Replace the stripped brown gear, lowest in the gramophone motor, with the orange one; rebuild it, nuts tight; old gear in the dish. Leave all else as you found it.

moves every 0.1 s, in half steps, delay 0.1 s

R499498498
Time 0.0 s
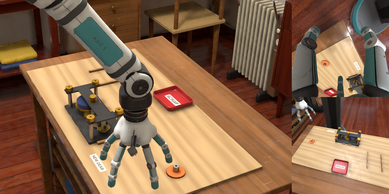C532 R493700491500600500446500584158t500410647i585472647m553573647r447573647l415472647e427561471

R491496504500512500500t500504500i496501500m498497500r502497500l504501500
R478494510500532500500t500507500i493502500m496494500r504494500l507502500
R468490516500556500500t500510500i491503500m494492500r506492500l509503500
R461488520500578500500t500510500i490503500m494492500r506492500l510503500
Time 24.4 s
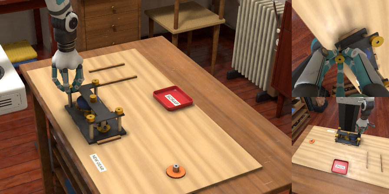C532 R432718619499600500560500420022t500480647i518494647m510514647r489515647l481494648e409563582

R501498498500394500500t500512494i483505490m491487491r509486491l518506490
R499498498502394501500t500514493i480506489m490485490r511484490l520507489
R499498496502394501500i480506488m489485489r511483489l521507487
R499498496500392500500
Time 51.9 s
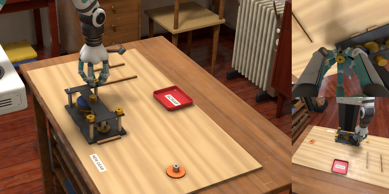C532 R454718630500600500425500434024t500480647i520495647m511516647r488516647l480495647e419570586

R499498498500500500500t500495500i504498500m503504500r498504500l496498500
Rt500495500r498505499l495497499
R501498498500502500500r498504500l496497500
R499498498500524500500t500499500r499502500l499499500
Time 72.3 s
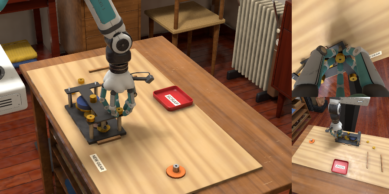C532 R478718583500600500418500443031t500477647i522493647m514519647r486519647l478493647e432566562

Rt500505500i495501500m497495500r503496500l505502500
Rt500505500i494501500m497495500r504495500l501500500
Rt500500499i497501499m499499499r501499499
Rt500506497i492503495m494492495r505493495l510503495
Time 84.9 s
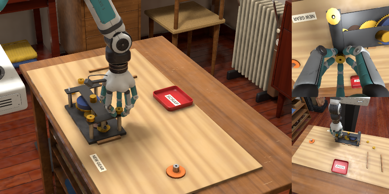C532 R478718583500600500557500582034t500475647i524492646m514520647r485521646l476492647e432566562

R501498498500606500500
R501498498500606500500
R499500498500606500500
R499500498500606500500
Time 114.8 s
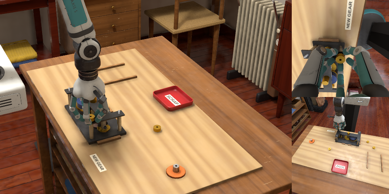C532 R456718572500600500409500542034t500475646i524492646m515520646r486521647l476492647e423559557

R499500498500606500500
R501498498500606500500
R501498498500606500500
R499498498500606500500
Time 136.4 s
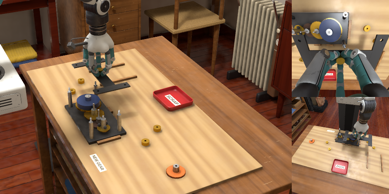C532 R459707631500600499546501589018t500484646i515495646m510514647r490514646l484495646e417566581

R514518604
R514520604
R514524604
R514530602
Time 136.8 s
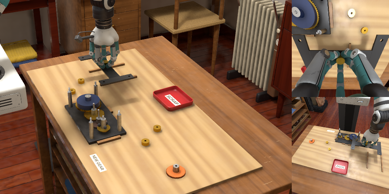C532 R461711652500600499546501589018t500484646i515495646m510514647r490514646l484495646e420578595

R513534601
R513542593
R512550582
R508554560
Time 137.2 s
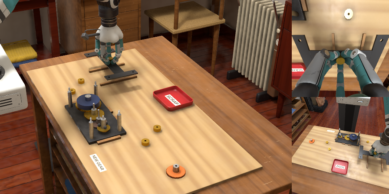C532 R465721677500600499546501589018t500484646i515495646m510514647r490514646l484495646e423595608

R503550532
R502538509
R502520499
R501510498t500512493i485505491m488486490r511486490l516505491
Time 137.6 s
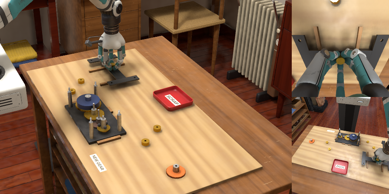C532 R466733685500600499546501589018t500484646i515495646m510514647r490514646l484495646e425610614

Rt500501500i499500500m500499500r500499500l501500500
R499498498t500499500i501500500m500501500r500501500l499500500
Rm500501500
Rt500500499i500500499m500500499r500500499l500500499
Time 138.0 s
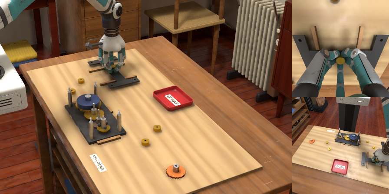C532 R466734686500600500546500589020t500483647i517495646m511515647r489515647l483495647e425611614

Rt500499499i500500499m500500499r500500499l500500499
Rt500495499i504499499m502503499r497504499l496499499
Rt500490500i509497500m505507500r495507500l491497500
Rt500491500i510497500m505508499r494508500l490497500
Rt500495500i506498501m503505500r497504500l494498501
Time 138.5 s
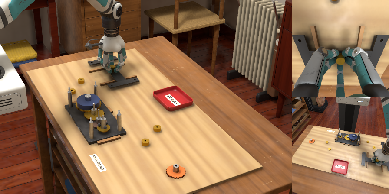C532 R466734686500600500546500589029t500478646i521493645m513518646r486519646l479493646e425611614

Ri502499501r499501500l498499501
hold
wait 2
R499482498
R499466498t500501500i498501500m500499500r501499500l502501500
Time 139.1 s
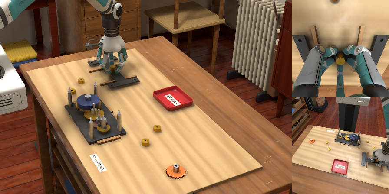C532 R466734686500600500546500589040t500473646i526491647m516523646r484523646l473491647e425611614

R499450496l502501499
R498446491t500506498i491503496m495492497r505493497l510503496
R495442474t500501500i499500500m499500500r500499500l502500500
R489446453t500501499i497501499m499499499r501498499l502501499
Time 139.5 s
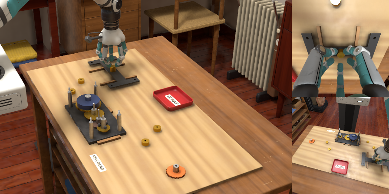C532 R466726685500600500546500589036t500474646i524492646m516521646r485521646l476492646e424604612

R483452429t500508497i489504495m493491495r507491495l510503495
R478462410t500499501i502499501m501501501r500501501l498499501
R476470402t500501500i497501499m498498499r502498499l503501499
R477476400t500495503i507497504m504505504r496505504l493498504
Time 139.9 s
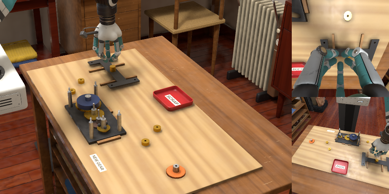C532 R463716671500600500546500589022t500480644i516495643m511515643r489515643l483494643e421588604

R477482400t500498501m502503502
R475486397t500498501
R475490397
R475492397i501500500
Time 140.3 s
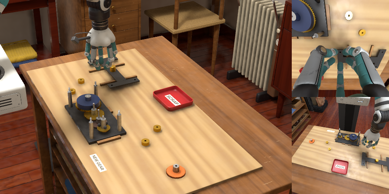C532 R458712650500600500546500589033t500475646i522492647m514520646r486519647l477493647e418574592

R475496397r500501500
R475498399
R476500402
R478502408
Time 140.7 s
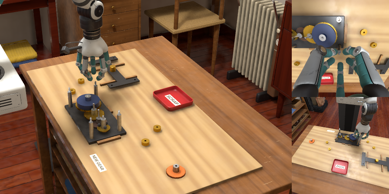C532 R452711628500600500546500589034t500475646i523492647m514520646r486520647l477492647e416565582

R484504431
R490506455
R494504477
hold
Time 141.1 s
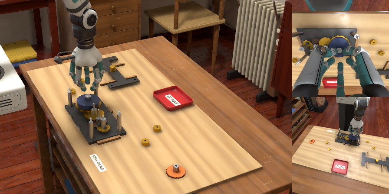C532 R449713613500600500546500589034t500475647i523492647m514520646r486520647l477492647e415562575

hold
hold
R501512498
R501526498
R499538498
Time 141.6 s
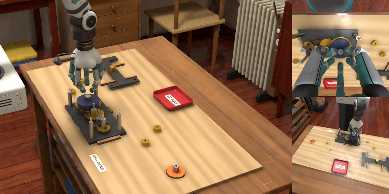C532 R449714612500600500546500589034t500475647i523492647m514520646r486520647l477492647e415562576

R499542498
R499532498
R501518498
R499508498
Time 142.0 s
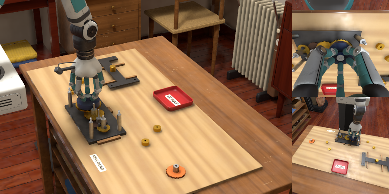C532 R449722612500600499546500589034t500475647i523492647m514520646r486520647l477492647e420567581

hold
hold
Rt500502500i498501500m499499500r501498500l502501500
R501498498t500505500i495502500m497496500r503495500l505502500
hold
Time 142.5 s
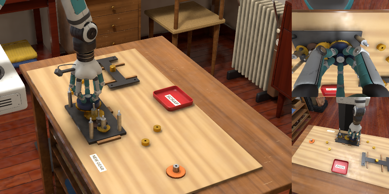C532 R449723612500600500546500589034t500475646i523492647m514520646r486520647l477493647e421568582

Rt500505500i495502500m497496500r503495500l506502500
Rt500505500i495502500m497496500r504495500l506502500
Rt500505500i495502500m497496500r504495500l506502500
Rt500505500i494502499m497496500r504495499l506502499
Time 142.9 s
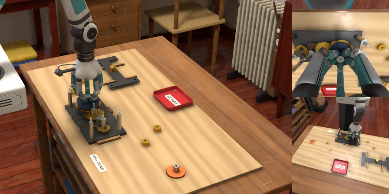C532 R449723612500600500546500589022t500482647i518494647m511516647r489515647l483495647e421568582

Rt500500499i499500499m497495500r501499499l501500499
Rt500509495i487504492m493490493r509488492l513504492
Rt500517489i475508483m486481484r516478482l524508483
Rt500524485i468511475m482475475r521472474l533510475
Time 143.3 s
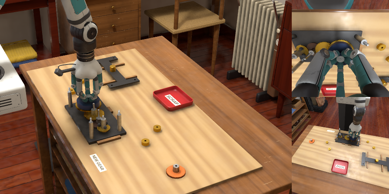C532 R449723612500600500546500589018t500483647i516495647m509513648r490514648l485495647e421568582

Ri469511476m482475477r520473475l532510476
Rt500522486i470511477m483476478
Rl531508476
Ri470512477m482476478
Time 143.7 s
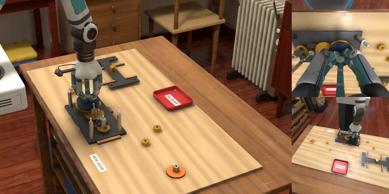C532 R449724612500600500546500589015t500485646i514494646m509512646r491512647l486496646e421568582

hold
R499486498
R499474498
R499458498
R499446498
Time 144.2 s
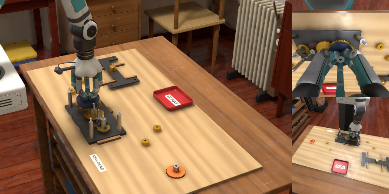C532 R449721612500600500546500589015t500485646i514494646m509512646r491512647l486496646e420567580

R501440498
R502440499
R515446506
R533458516
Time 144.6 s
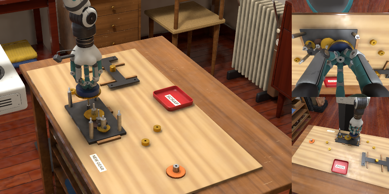C532 R449710612500600500546500589015t500485646i514494646m509512646r491512647l486496646e413560574

R557474527i471513478l532507477
R577490535
R586508539
R585526539
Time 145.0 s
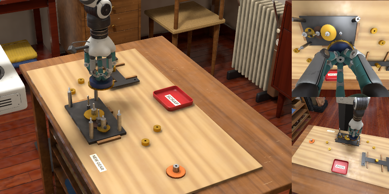C532 R463705619500600500546500589015t500485646i515495646m509512646r490512647l486496647e417562574

R577542537
R568556532
R554570524
R537578515
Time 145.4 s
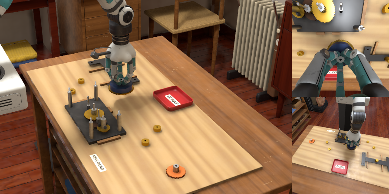C532 R479717627500600499546501589015t500485646i515495646m509512646r490512647l486496647e429574582

R519568507
R506550502
R498530499
R499518498t500517490i477510484m486481484r516479483l525505483
